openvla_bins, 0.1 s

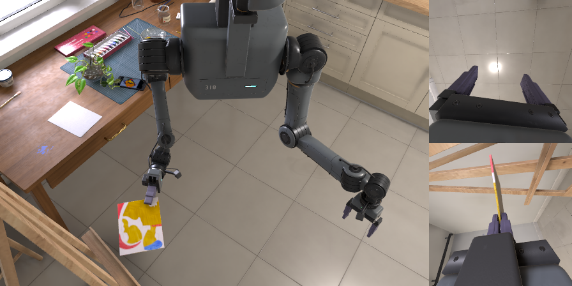R -247 223 1420, -13 77 -62, -4 63 78, 7. L 528 297 1392, -5 74 67, -66 -52 53, 94. Base. Camera 1344, 3 -63 -78

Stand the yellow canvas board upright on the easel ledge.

127 129 128 129 127 129 0 128 128 128 128 128 128 255 128 128 128
